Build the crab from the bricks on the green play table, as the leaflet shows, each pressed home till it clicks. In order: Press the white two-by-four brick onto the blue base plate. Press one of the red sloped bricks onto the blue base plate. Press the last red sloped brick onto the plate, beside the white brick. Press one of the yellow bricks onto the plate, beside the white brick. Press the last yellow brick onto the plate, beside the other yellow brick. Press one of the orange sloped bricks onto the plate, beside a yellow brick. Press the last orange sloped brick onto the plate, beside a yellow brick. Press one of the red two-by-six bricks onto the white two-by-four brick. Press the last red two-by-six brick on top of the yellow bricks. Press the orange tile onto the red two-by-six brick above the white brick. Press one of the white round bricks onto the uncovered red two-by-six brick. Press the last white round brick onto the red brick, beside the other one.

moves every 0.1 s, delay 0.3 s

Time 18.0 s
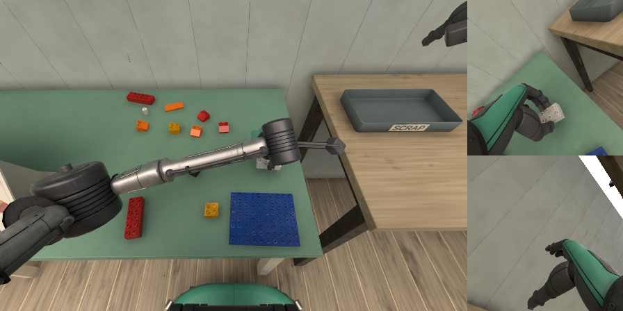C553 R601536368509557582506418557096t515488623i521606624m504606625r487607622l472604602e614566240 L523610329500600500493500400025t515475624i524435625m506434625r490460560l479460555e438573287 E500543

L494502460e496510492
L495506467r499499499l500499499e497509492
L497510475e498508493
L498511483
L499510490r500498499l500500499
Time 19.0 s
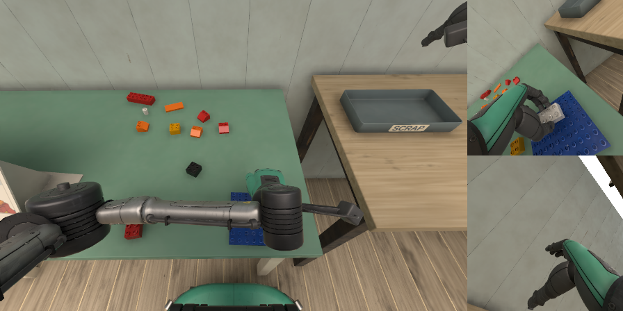C553 R601536368509557582506418557096t515488623i521606624m504606625r487607622l472604602e614566241 L519611300500600500494500400025t515475624i524435625m506434625r490457556l478458551e433580282 E500543

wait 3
L497500503500499500500
L495500506
L495500507
L496500506
L497500504
hold
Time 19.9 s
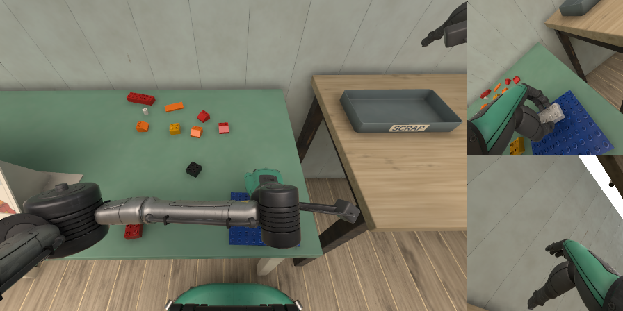C553 R601536368509557582506418557096t515488623i521606624m504606625r487607622l472604602e614566241 L518611301500600500494500400025t515475624i524435625m506434625r490457556l478458551e432580281 E500543

hold
Lt505464486i496520493
hold
hold
hold
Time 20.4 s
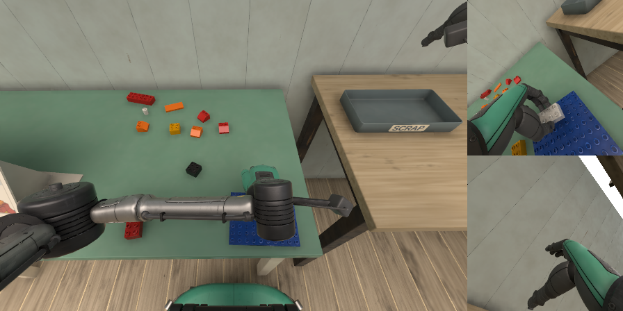C553 R601536368509557582506418557096t515488623i521606624m504606625r487607622l472604602e614566241 L516611303500600500494500400025t515475624i524435625m506434625r490457556l478458551e431579281 E500543

L501501500501497499500
L502502500501496499500
L501504500500497500500
L500504500
L500504499
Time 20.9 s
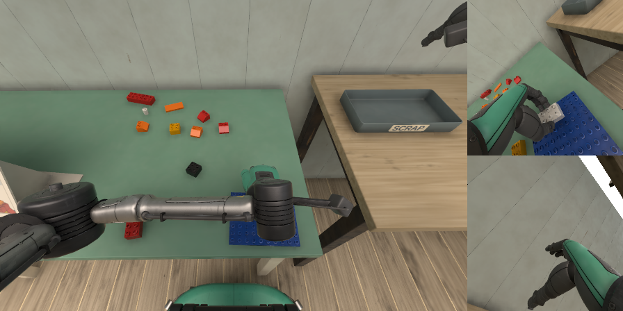C553 R601536368509557582506418557096t515488623i521606624m504606625r487607622l472604602e614566241 L517611303500600500496500400025t515475624i522435626m505435625r490457556l478458551e431580281 E500543

L500504499
L500503500
hold
hold
hold
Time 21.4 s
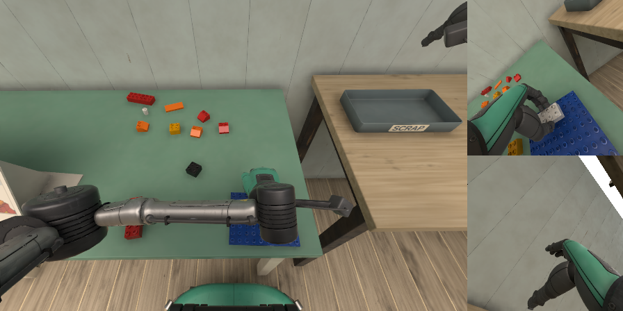C553 R601536368509557582506418557096t515488623i521606624m504606625r487607622l472604602e614566241 L517614303500600500498500400025t515475624i522435626m505435625r490457556l478458551e432581281 E500543

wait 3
L500501500500502500500
L500501500500504500500
hold
Lt503464486m500515494
L500500500
hold
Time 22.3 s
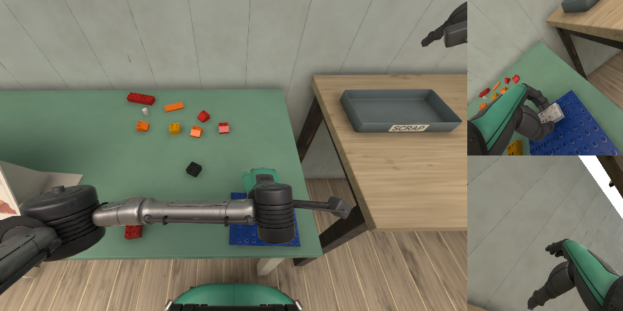C553 R601536368509557582506418557096t515488623i521606624m504606625r487607622l472604602e614566241 L517614303500600500495500400025t515475624i522435626m505435625r490457556l478458551e431580281 E500543

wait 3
L500502500t504459482i498523491m500518492
L500504500t504457480i498524490m500519491
L500506500
L501507500
L501509500t504457480m498518492
L501510500
L500511500
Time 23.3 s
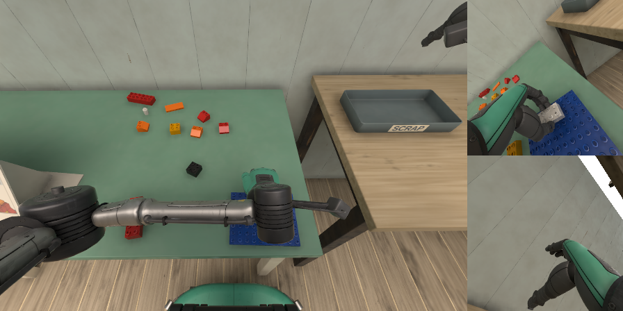C553 R601536368509557582506418557096t515488623i521606624m504606625r487607622l472604602e615566241 L517614304501600500495501400025t515475624i524435625m508435624r490457556l478458551e431580281 E500543

L500512500t505457480i496522491m498519491
hold
hold
hold
L499512500499501497500e491500498
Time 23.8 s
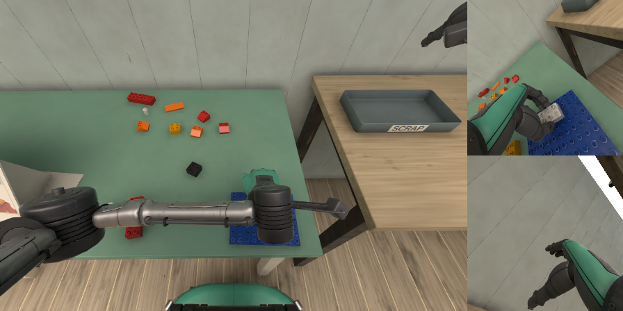C553 R601536368509557582506418557096t515488623i521606624m504606625r487607622l472604602e615566241 L517615304501600501495501400025t515475624i523436625m506436624r490457556l478458551e431581281 E500543

L498514500499500494500
hold
L499513500499500499500
hold
hold
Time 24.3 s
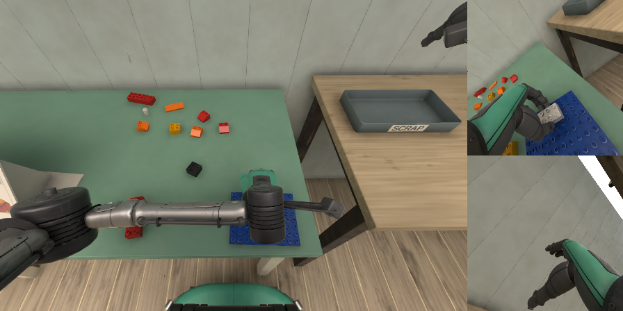C553 R601536368509557582506418557096t515488623i521606624m504606625r487607622l472604602e615566241 L517616304507600501495501400025t515476624i522436625m506436623r490457556l478458551e428580280 E500543

hold
L500507500t502476493i499511497m500509497
L500502500500500500500t499500500i500501500m500501500
L500500500t500501500i500499500m500499500
L500499500t500501500i500498500m500499500
L500494499t500500499i500498500m500498500
L500488500t500501500i500497500m500497500
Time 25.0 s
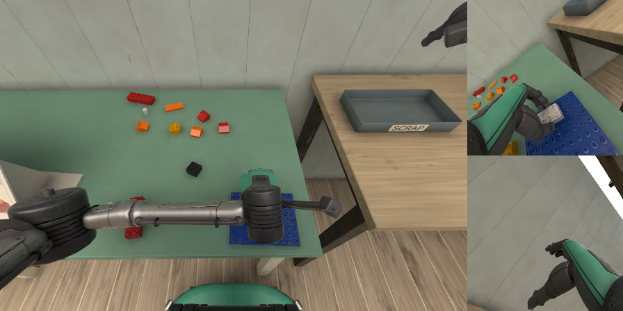C553 R601536368509557582506418557096t515488623i521606624m504606625r487607622l472604602e614566241 L517615304507600501495501400026t514478624i523436625m506436623r490457556l478458551e427581280 E500543

L499480505500503500500t500507500i500492500m500490501r500502504l500501503
L496475511500507500500t500510500i501486500m500484501r500501503
L492478519500513501500t501509500i501486500m500486501r500502507l501502506
L490485525500517501500r500501504l501501504e476480508
L489491529500519501500r500500504l500500503e474479506
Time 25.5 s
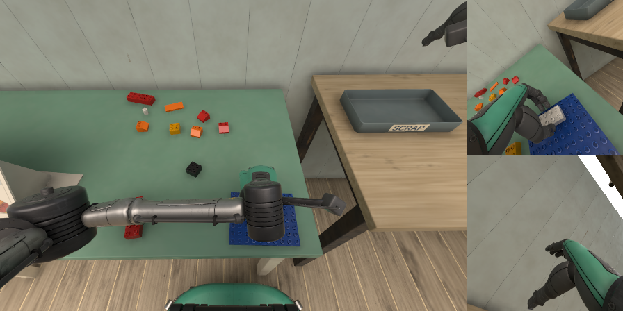C553 R601536368509557582506418557096t515488623i521606624m504606625r487607622l472604602e614566241 L517611304508600501494501400035t514481624i523431625m506431624r490457557l478459551e427580280 E500543

L489494530500519501500r500500502l500500502e475482504
L489496529501520501500r500500502e478485501
L489497529501520500500e481485501
L490498529500519500500t500499500r500500502l501500501
L489499529500519501500r500501501
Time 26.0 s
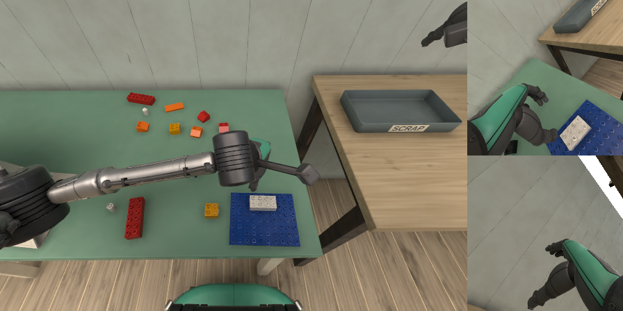C553 R601536368509557582506418557096t515488623i521606624m504606625r487607622l472604602e614566241 L512603317506600498466500406058t515490624i524417625m506417625r490459563l478460557e417570284 E500543

L489498529501519501500r500501501
L489498529501519500500
L490498529501520500500
L489498529501520501500
L489498529501519501500
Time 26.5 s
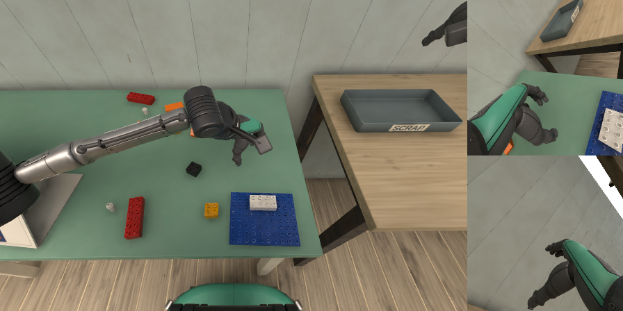C553 R601536368509557582506418557096t515488623i521606624m504606625r487607622l472604602e614566241 L507602332503600498436500424058t515490624i524417625m506417625r490460566l479460559e410563285 E500543

L490499528501519500500
L490499528501520500500
L489499529501520501500
L489500529501519501500
L490503527501518501500
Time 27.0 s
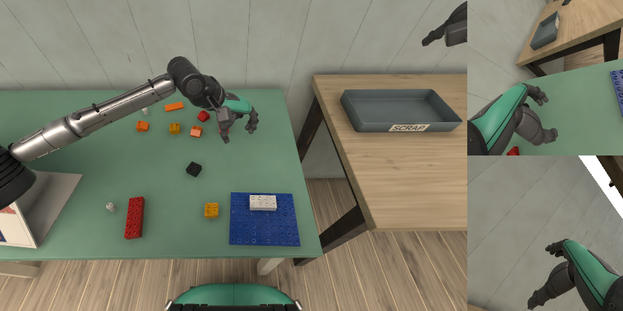C553 R601536368509557582506418557096t515488623i521606624m504606625r487607622l472604602e614566241 L502601347502600498413501450058t515490624i524417625m506417625r490460566l479460559e411558289 E500543

L491505524502517500500
L492507521502515500500
L494510516501511500500
L496512511501508500500
L497512506
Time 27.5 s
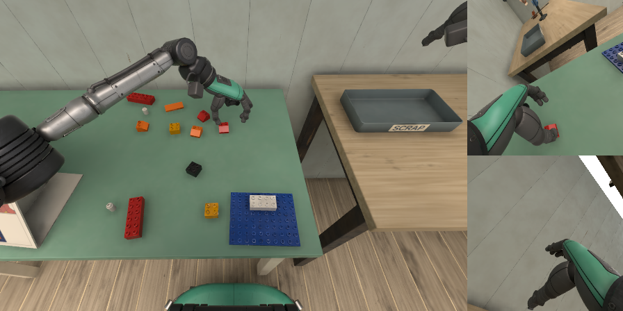C553 R601536368509557582506418557096t515488623i521606624m504606625r487607622l472604602e614566241 L497602361501600499402500481058t515490624i524417625m506417625r490460566l479460559e422556294 E500543

L499509502
L500505500500500501500
hold
hold
hold
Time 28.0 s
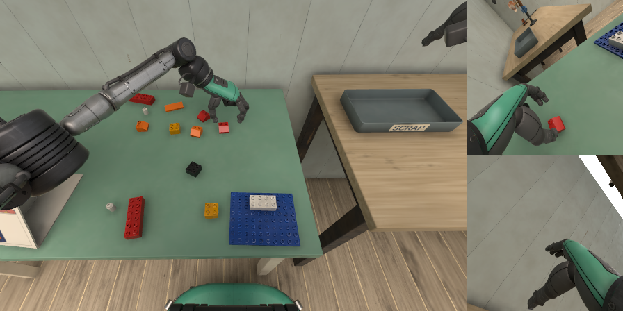C553 R601536368509557582506418557096t515488623i521606624m504606625r487607622l472604602e614566241 L495607367501600500400501493058t515490624i524417625m506417625r490460566l479460559e429556296 E500543

hold
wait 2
L496504503t500494500i500506500m500504500
L492508506500499500500
L491512506m500504500
L493514504t500496500i500505500m501504500
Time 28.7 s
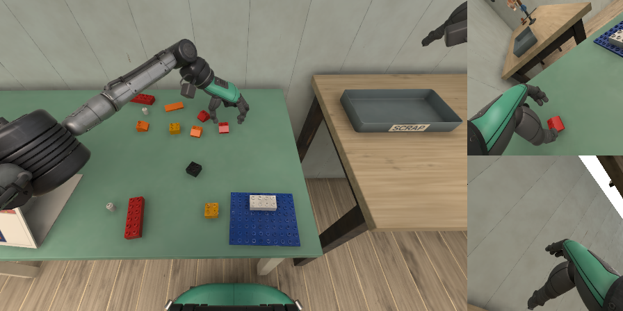C553 R601536368509557582506418557096t515488623i521606624m504606625r487607622l472604602e614566241 L495608367500600500400500493057t515490624i524417625m506417625r490460566l479460559e430556296 E500543

L497514502t500496500m501504500
L500511501i500504500m500504500
L500508500t500496500i500504500m500504500
L500505500i500504500m500504500
L500502500t500496500i500504500m500504500
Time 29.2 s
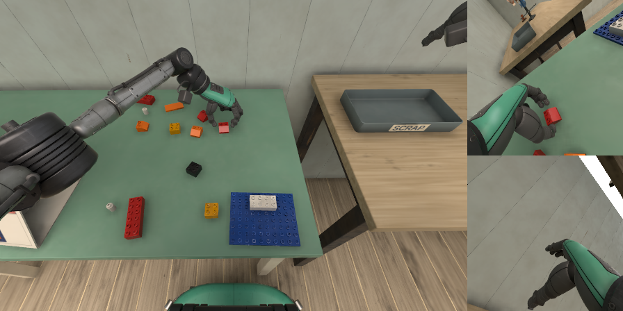C553 R601536368509557582506418557096t515488623i521606624m504606625r487607622l472604602e614566241 L492614369500600500400500492042t515482624i524426625m507424625r490460566l479460559e432557296 E500543

Lt499496500i500504500m500504500
Li500504500m500504500
Lt500496500i500504500m500504500
Lt500501500i500499500m500504501
Lt500499500i499500500m500499501
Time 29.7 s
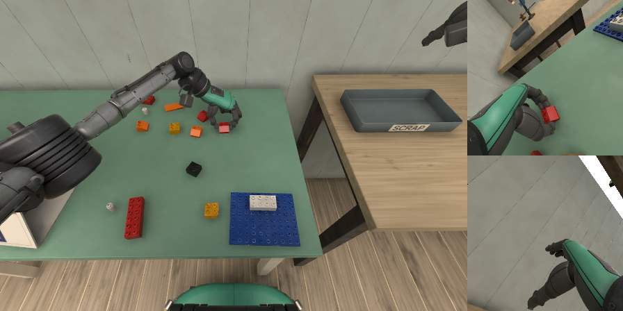C553 R601536368509557582506418557096t515488623i521606624m504606625r487607622l472604602e614566241 L492616369500600500400500492031t515477624i524432625m506430625r490460566l479460559e433558296 E500543

Lt501489498i499505499m500503499r500500499
L500495500t502478494i499510497m499508496r500500497l500500497
L500488499500499500500t503472491i499514496m499512495
L502477496500497500500t502474491r500500497e484493499
L504472490500495500500i498514496m500512495r500500497l501499498e476493497
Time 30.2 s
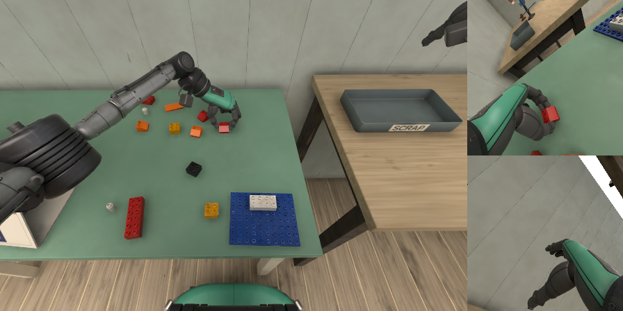C553 R601536368509557582506418557096t515488623i521606624m504606625r487607622l472604602e614566241 L492616369500600500400500492028t515475624i523433625m506432625r490460565l479460559e433558296 E500543

L509475481500489500500l501499498
L514483473500484500500r500500497l500499498
L517489469500481500500
L518493468500481499500r500499497l500500498
L518495468500481499500
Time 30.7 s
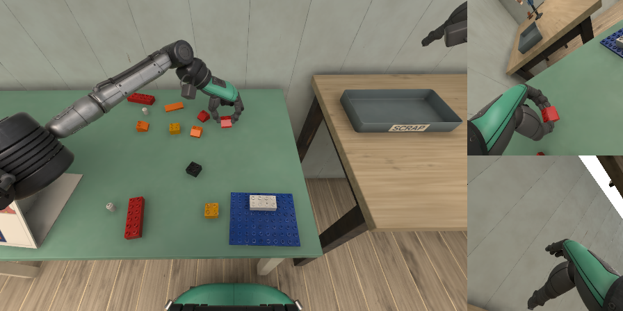C553 R601536368509557582506418557096t515488623i521606624m504606625r487607622l472604602e614566241 L494605364500600500402500480026t515474624i523433625m507433625r490460561l479460555e424556295 E500543

L517497468499481499500l500499498
L517498468499480499500t503475492r499499498
L517498468499480500500
L518497468499481500500
L517498469499481500500r500498499l500500499
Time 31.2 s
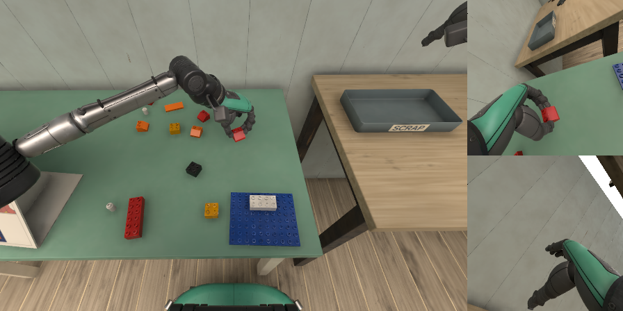C553 R601536368509557582506418557096t515488623i521606624m504606625r487607622l472604602e614566241 L503603348500600500414500449026t515474624i523433625m507433625r490459557l478459552e412558289 E500543

L517498469500480500500e509507501
L517498469500480500500e514507503
L517497469500480500500
L517497469500481500500
L517497469500481500500
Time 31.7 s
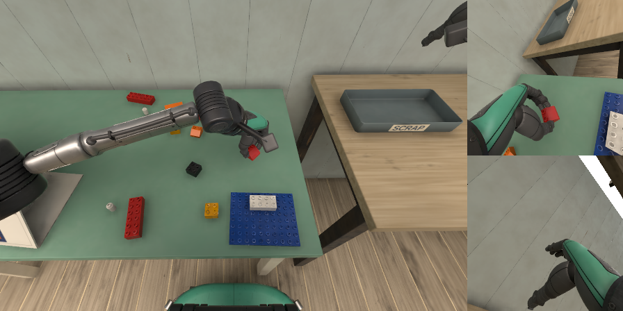C553 R601536368509557582506418557096t515488623i521606624m504606625r487607622l472604602e614566241 L511602331500600500437500423026t515474624i523433625m507433625r490457556l478458551e413561288 E500543

L517498470500481500500
L517500470499481500500
L516502471499482500500
L515504473500484500500
L512506477500486501500e528507498
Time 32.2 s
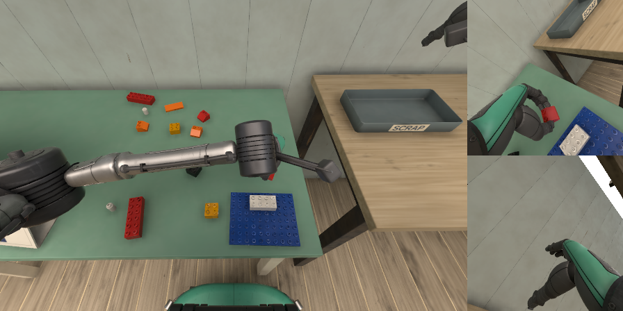C553 R601536368509557582506418557096t515488623i521606624m504606625r487607622l472604602e614566241 L520601315501600500467501406026t515474624i523433625m507433625r490457555l478458551e425567289 E500543

L510508482500489501500
L508510487500492500500
L504510492500495500500
L502508497
L500505499
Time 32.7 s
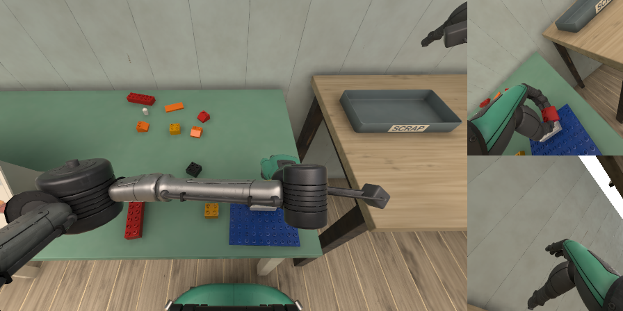C553 R601536368509557582506418557096t515488623i521606624m504606625r487607622l472604602e614566241 L526604303500600500491500400026t515474624i523433625m507433625r490457555l478458551e439572288 E500543

hold
hold
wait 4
L502503500500498499500
L504507501500496498500
L504510500500496498500
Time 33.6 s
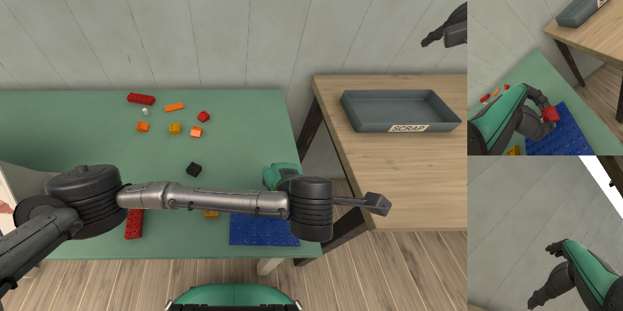C553 R601536368509557582506418557096t515488623i521606624m504606625r487607622l472604602e614566241 L527607302500600500494500400026t515474624i523433625m507433625r490457555l478458551e442574287 E500543

L502511500
L500512500
L498511500
L498508500
L499505500
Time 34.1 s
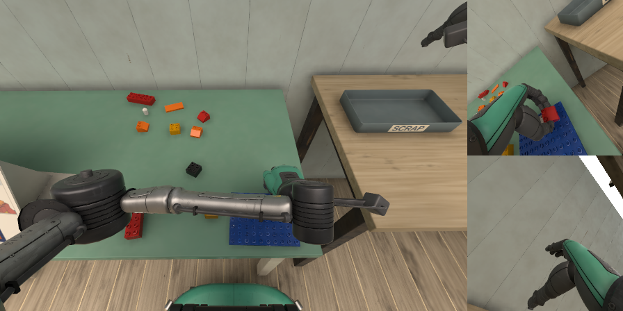C553 R601536368509557582506418557096t515488623i521606624m504606625r487607622l472604602e614566241 L528611302502600500499500400026t515474624i523433625m507433625r490457555l478458551e443576285 E500543

hold
L500501500
hold
hold
hold
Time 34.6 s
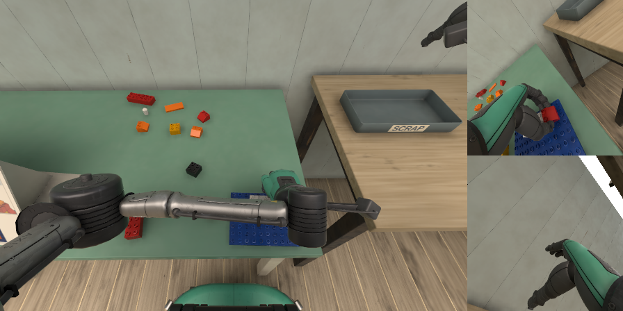C553 R601536368509557582506418557096t515488623i521606624m504606625r487607622l472604602e614566241 L528614302502600500499501400026t515474624i523433625m507433625r490457555l478458551e442577284 E500543

hold
hold
L499500500
L498501499500499500500
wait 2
L500500500
hold
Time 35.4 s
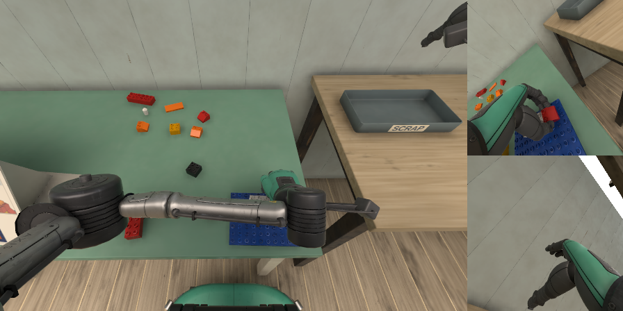C553 R601536368509557582506418557096t515488623i521606624m504606625r487607622l472604602e614566241 L527615302502600501500501400026t515474624i523433625m507433625r490457555l478458551e441578284 E500543

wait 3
L500502500t502470489i499517495m499515494
L500505500t502469489
L500507500m499516493
L500509500t503469488
L500510500
L500510500i497516495m499515494e499500501
hold
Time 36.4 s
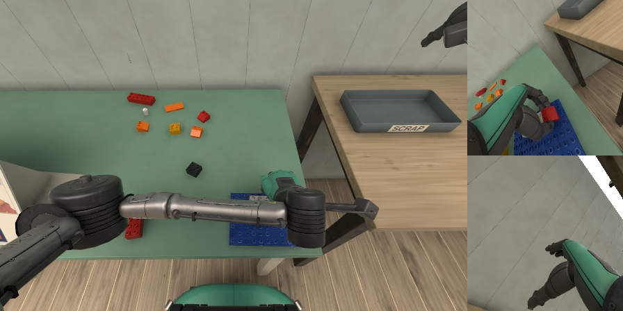C553 R601536368509557582506418557096t515488623i521606624m504606625r487607622l472604602e614566241 L528615302503600501500501400025t514474624i525434625m507433624r490457555l478458551e441578284 E500543

Lt504468488m499514495
hold
hold
L500505500t502483496i499508498m500507498
L500502500500500500500t500501500i500501500m500501500
